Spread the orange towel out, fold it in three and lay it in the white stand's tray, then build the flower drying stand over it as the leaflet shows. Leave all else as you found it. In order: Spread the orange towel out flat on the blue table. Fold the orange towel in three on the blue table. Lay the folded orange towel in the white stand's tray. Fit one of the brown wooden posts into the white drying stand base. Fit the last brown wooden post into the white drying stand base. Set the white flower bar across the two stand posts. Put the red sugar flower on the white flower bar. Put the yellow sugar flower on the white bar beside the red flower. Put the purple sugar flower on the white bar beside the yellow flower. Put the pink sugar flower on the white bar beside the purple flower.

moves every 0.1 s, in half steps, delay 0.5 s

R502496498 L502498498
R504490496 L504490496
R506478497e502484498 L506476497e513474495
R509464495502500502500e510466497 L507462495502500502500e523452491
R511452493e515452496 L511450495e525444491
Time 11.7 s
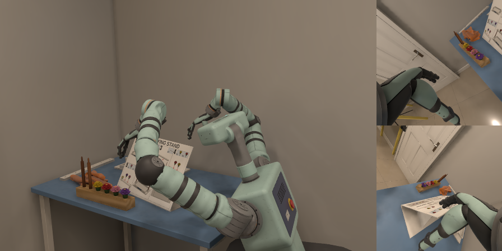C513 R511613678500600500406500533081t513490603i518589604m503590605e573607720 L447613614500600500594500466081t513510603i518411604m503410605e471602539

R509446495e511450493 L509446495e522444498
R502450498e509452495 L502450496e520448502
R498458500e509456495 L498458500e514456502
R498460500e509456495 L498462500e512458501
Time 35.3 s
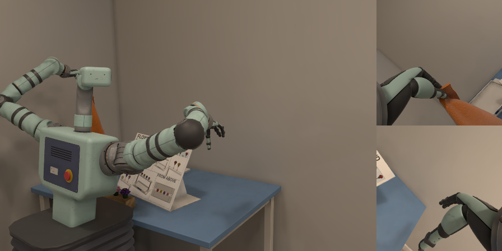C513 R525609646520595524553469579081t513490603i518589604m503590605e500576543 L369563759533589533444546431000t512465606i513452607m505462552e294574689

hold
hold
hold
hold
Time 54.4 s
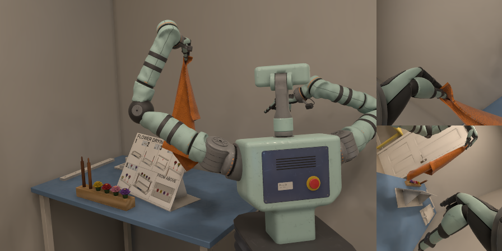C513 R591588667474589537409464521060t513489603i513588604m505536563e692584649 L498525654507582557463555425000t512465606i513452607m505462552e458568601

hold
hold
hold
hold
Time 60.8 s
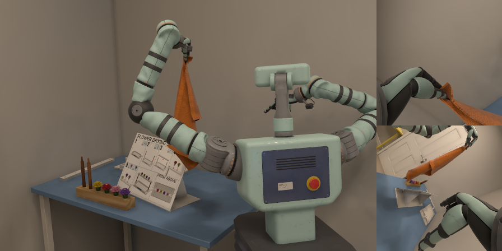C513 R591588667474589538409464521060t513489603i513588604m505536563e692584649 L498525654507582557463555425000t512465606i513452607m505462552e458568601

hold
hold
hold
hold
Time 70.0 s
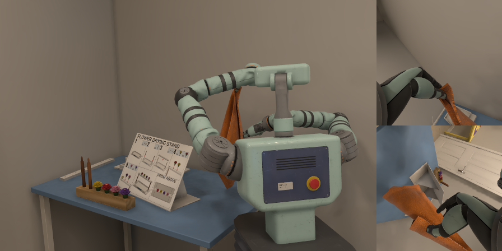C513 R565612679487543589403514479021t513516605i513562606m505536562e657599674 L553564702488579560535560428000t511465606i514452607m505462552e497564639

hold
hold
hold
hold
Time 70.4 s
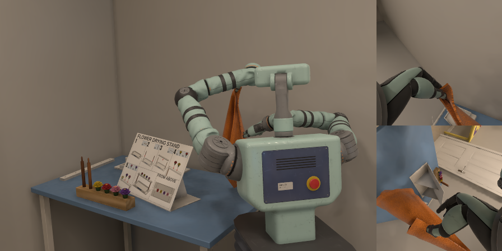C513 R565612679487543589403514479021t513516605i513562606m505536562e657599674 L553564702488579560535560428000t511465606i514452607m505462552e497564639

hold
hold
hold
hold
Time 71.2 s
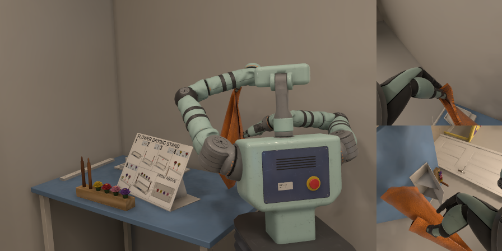C513 R565612679487543589403514479021t513516605i513562606m505536562e657599674 L553564702488579560535560428000t511465606i514452607m505462552e497564639

hold
hold
hold
hold
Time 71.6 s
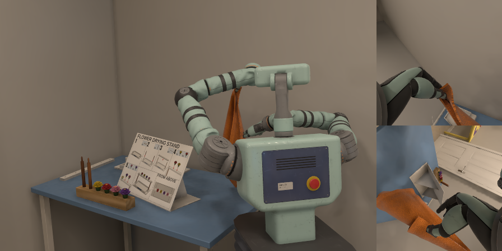C513 R565612679487543589403514479021t513516605i513562606m505536562e657599674 L553564702488579560535560428000t511465606i514452607m505462552e497564639

hold
hold
hold
hold
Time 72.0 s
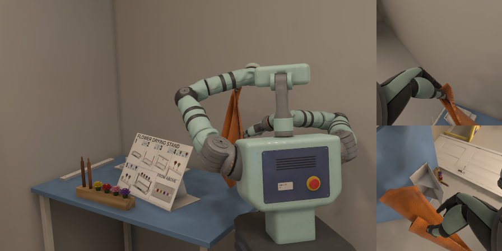C513 R565612679487543589403514479021t513516605i513562606m505536562e657599674 L553564702488579560535560428000t511465606i514452607m505462552e497564639

hold
hold
hold
hold
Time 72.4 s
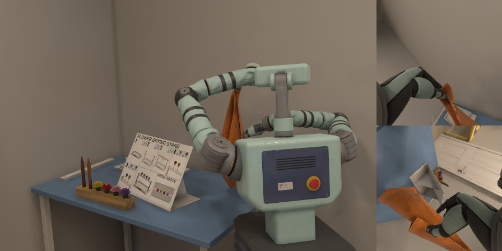C513 R565612679487543589403514479021t513516605i513562606m505536562e657599674 L553564702488579560535560428000t511465606i514452607m505462552e497564639

hold
hold
hold
hold
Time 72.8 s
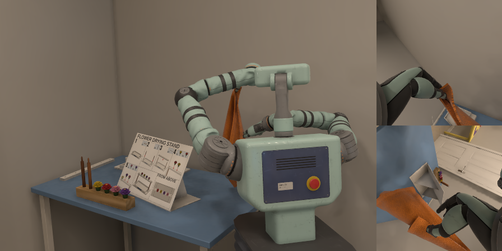C513 R565612679487543589403514479021t513516605i513562606m505536562e657599674 L553564702488579560535560428000t511465606i514452607m505462552e497564639

hold
hold
hold
hold
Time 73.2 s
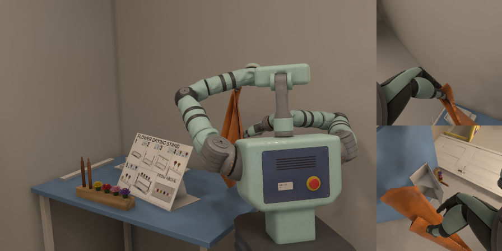C513 R565612679487543589403514479021t513516605i513562606m505536562e657599674 L553564702488579560535560428000t511465606i514452607m505462552e497564639

hold
hold
hold
hold
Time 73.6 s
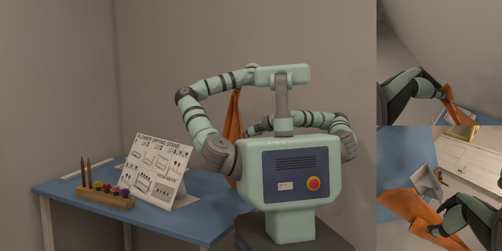C513 R565612679487543589403514479021t513516605i513562606m505536562e657599674 L553564702488579560535560428000t511465606i514452607m505462552e497564639

hold
hold
hold
hold
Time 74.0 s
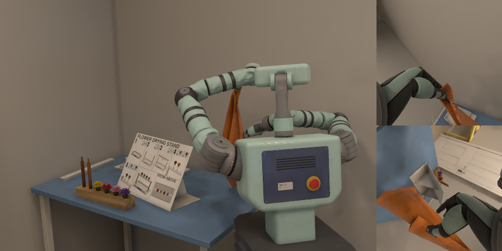C513 R565612679487543589403514479021t513516605i513562606m505536562e657599674 L553564702488579560535560428000t511465606i514452607m505462552e497564639

hold
hold
hold
hold
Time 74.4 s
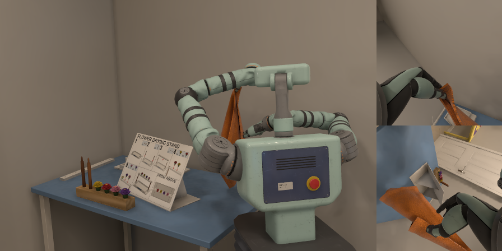C513 R565612679487543589403514479021t513516605i513562606m505536562e657599674 L553564702488579560535560428000t511465606i514452607m505462552e497564639

hold
hold
hold
hold
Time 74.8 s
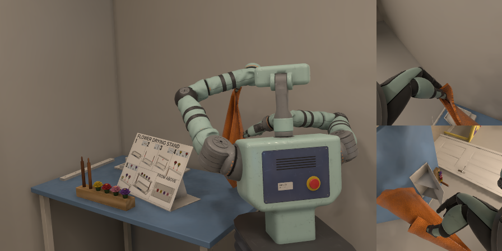C513 R565612679487543589403514479021t513516605i513562606m505536562e657599674 L553564702488579560535560428000t511465606i514452607m505462552e497564639

hold
hold
hold
hold
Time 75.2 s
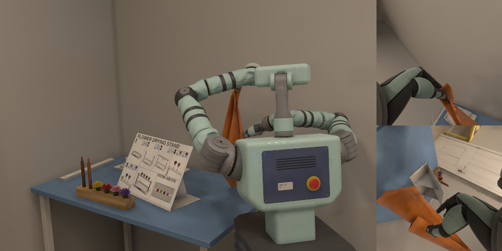C513 R565612679487543589403514479021t513516605i513562606m505536562e657599674 L553564702488579560535560428000t511465606i514452607m505462552e497564639

hold
hold
hold
hold
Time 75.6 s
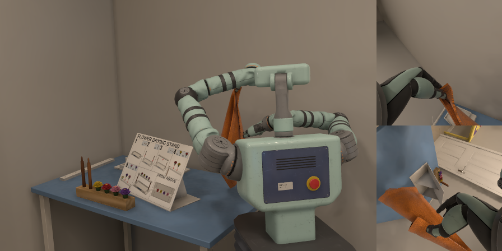C513 R565612679487543589403514479021t513516605i513562606m505536562e657599674 L553564702488579560535560428000t511465606i514452607m505462552e497564639

hold
hold
hold
hold
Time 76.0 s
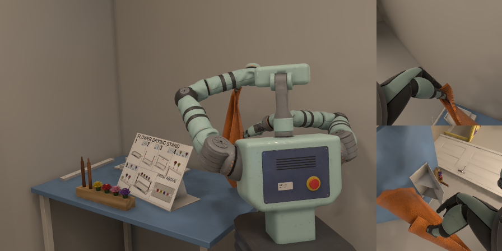C513 R565612679487543589403514479021t513516605i513562606m505536562e657599674 L553564702488579560535560428000t511465606i514452607m505462552e497564639

hold
hold
hold
hold
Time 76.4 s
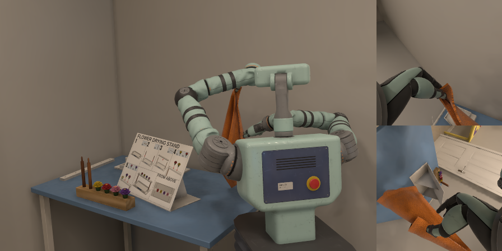C513 R565612679487543589403514479021t513516605i513562606m505536562e657599674 L553564702488579560535560428000t511465606i514452607m505462552e497564639

hold
hold
hold
hold
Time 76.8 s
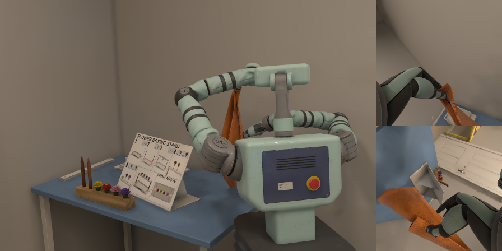C513 R565612679487543589403514479021t513516605i513562606m505536562e657599674 L553564702488579560535560428000t511465606i514452607m505462552e497564639

hold
hold
hold
hold
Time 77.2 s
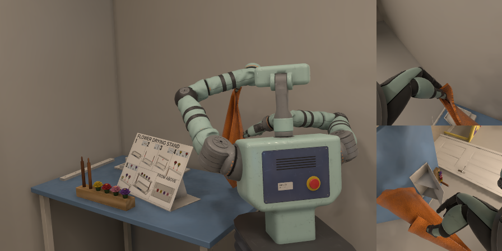C513 R565612679487543589403514479021t513516605i513562606m505536562e657599674 L553564702488579560535560428000t511465606i514452607m505462552e497564639

hold
hold
hold
hold
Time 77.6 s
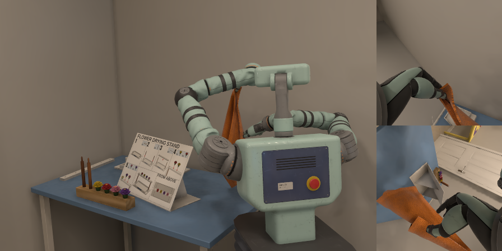C513 R565612679487543589403514479021t513516605i513562606m505536562e657599674 L553564702488579560535560428000t511465606i514452607m505462552e497564639

hold
hold
hold
hold
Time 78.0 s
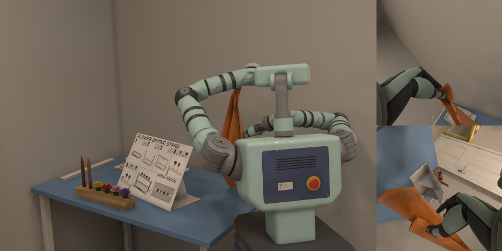C513 R565612679487543589403514479021t513516605i513562606m505536562e657599674 L553564702488579560535560428000t511465606i514452607m505462552e497564639

hold
hold
hold
hold
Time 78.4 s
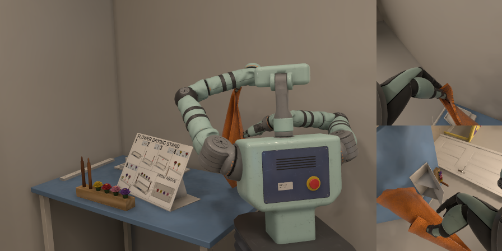C513 R565612679487543589403514479021t513516605i513562606m505536562e657599674 L553564702488579560535560428000t511465606i514452607m505462552e497564639

hold
hold
hold
hold
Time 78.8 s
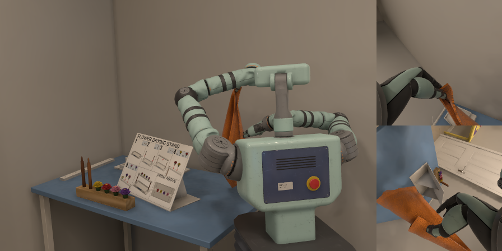C513 R565612679487543589403514479021t513516605i513562606m505536562e657599674 L553564702488579560535560428000t511465606i514452607m505462552e497564639

hold
hold
hold
hold
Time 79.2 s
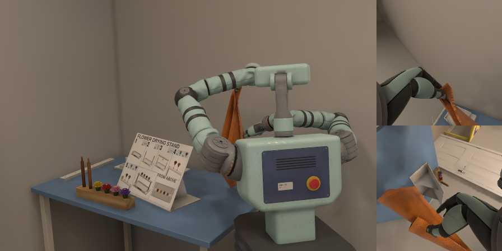C513 R565612679487543589403514479021t513516605i513562606m505536562e657599674 L553564702488579560535560428000t511465606i514452607m505462552e497564639

hold
hold
hold
hold
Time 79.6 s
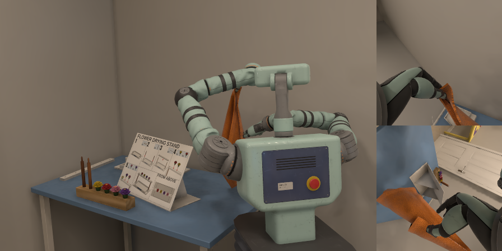C513 R565612679487543589403514479021t513516605i513562606m505536562e657599674 L553564702488579560535560428000t511465606i514452607m505462552e497564639

hold
hold
hold
hold
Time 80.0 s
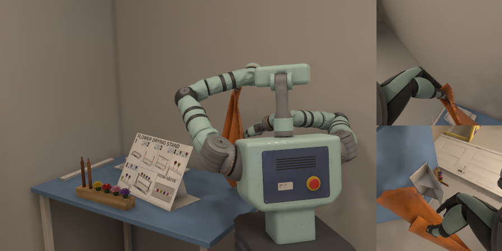C513 R565612679487543589403514479021t513516605i513562606m505536562e657599674 L553564702488579560535560428000t511465606i514452607m505462552e497564639

hold
hold
hold
hold
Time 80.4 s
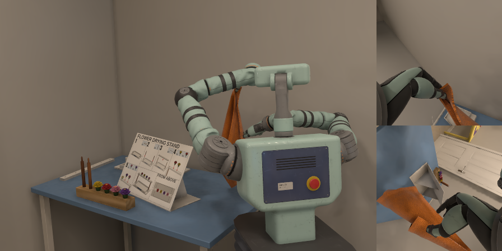C513 R565612679487543589403514479021t513516605i513562606m505536562e657599674 L553564702488579560535560428000t511465606i514452607m505462552e497564639

hold
hold
R500502502502506502500
R499508508504512504500
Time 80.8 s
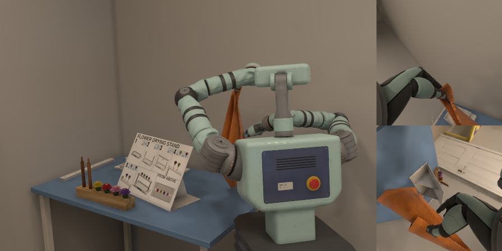C513 R565612679487543589403514479021t513516605i513562606m505536562e657599674 L553564702488579560535560428000t511465606i514452607m505462552e497564639

R496518516507518509500
R495524524509526511500
R495526528509528513500
R493524527511526513500
R487520525509520509500
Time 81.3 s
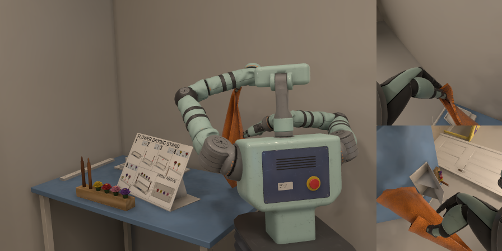C513 R565613680490542590402513483021t513516605i513562606m505536562e656600675 L553564702488579560535560428000t511465606i514452607m505462552e497564639

R479514522506512505500
R471508521502506502500
R470506519
R468504519 L500496498
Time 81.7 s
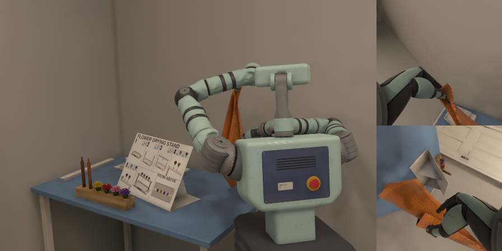C513 R564618686503536593400505502021t513516605i513563606m505536562e650609676 L553564703488579560535560428000t511465606i514452607m505462552e497564639

R468504519
R470504519
R472504517
R479502512
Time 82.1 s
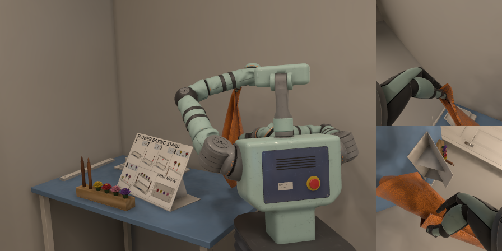C513 R559622692510534594401501510021t513516605i513563606m505536562e644612677 L553564702488579560535560428000t511465606i514452607m505462552e497564639

R487500507
R496498502
hold
hold
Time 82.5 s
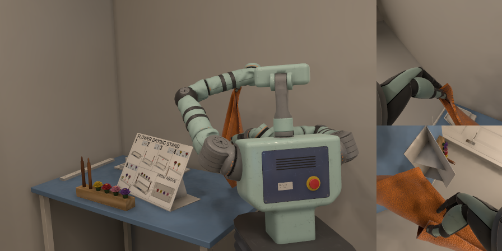C513 R552623697510534594401501510021t513516605i513563606m505536562e639613677 L553563703488579560535560428000t511465606i514452607m505462552e497564639

hold
hold
hold
hold
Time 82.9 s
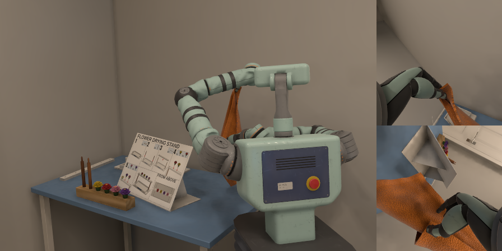C513 R550624699510534594401501510021t513516605i513563606m505536562e638613677 L553563703488579560535560428000t511465606i514452607m505462552e497564639

hold
hold
hold
hold
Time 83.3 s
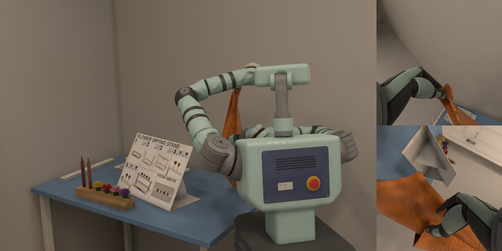C513 R550624699510534594401501510021t513516605i513563606m505536562e638613677 L553563703488579560535560428000t511465606i514452607m505462552e497564639

hold
hold
hold
hold
